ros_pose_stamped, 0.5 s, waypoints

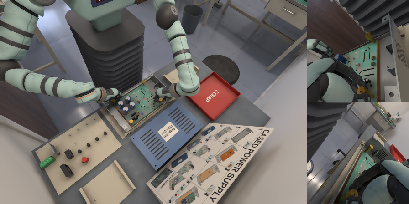R 330 -211 49, 0 0 -100, 9 100 0, 9, tips 13 27 105, 18 49 106, 4 49 105. L 469 -26 47, 1 -1 -100, 78 63 0, 8, tips 13 -29 104, 19 -50 105, 3 -49 105. Base. Camera 699 -352 731, -31 37 -88, 65 75 8
right_pose: {position: {x: 0.3304, y: -0.2115, z: 0.0485}, orientation: {x: 0.047, y: 0.999, z: 0.001, w: 0.000}}
right_gripper: {position: 0.0090}
right_thumb: {thumb_x: 0.0127, thumb_y: 0.0274, thumb_z: 0.1046}
right_index: {index_x: 0.0177, index_y: 0.0490, index_z: 0.1059}
right_middle: {middle_x: 0.0036, middle_y: 0.0489, middle_z: 0.1054}
left_pose: {position: {x: 0.4688, y: -0.0260, z: 0.0470}, orientation: {x: 0.433, y: 0.902, z: -0.003, w: 0.005}}
left_gripper: {position: 0.0081}
left_thumb: {thumb_x: 0.0135, thumb_y: -0.0285, thumb_z: 0.1042}
left_index: {index_x: 0.0186, index_y: -0.0495, index_z: 0.1049}
left_middle: {middle_x: 0.0032, middle_y: -0.0488, middle_z: 0.1047}
base: {forward: 0.0000, left: 0.0000, turn_left: 0.000}

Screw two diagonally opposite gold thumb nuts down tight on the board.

right_pose: {position: {x: 0.3304, y: -0.2116, z: 0.0491}, orientation: {x: -0.006, y: 1.000, z: 0.002, w: 0.000}}
right_gripper: {position: 0.0072}
right_thumb: {thumb_x: 0.0126, thumb_y: 0.0263, thumb_z: 0.1046}
right_index: {index_x: 0.0177, index_y: 0.0499, index_z: 0.1059}
right_middle: {middle_x: 0.0035, middle_y: 0.0499, middle_z: 0.1054}
left_pose: {position: {x: 0.4683, y: -0.0273, z: 0.0473}, orientation: {x: 0.386, y: 0.923, z: -0.001, w: 0.004}}
left_gripper: {position: 0.0061}
left_thumb: {thumb_x: 0.0137, thumb_y: -0.0276, thumb_z: 0.1042}
left_index: {index_x: 0.0184, index_y: -0.0492, index_z: 0.1051}
left_middle: {middle_x: 0.0032, middle_y: -0.0498, middle_z: 0.1047}
base: {forward: 0.0000, left: -0.0001, turn_left: 0.000}
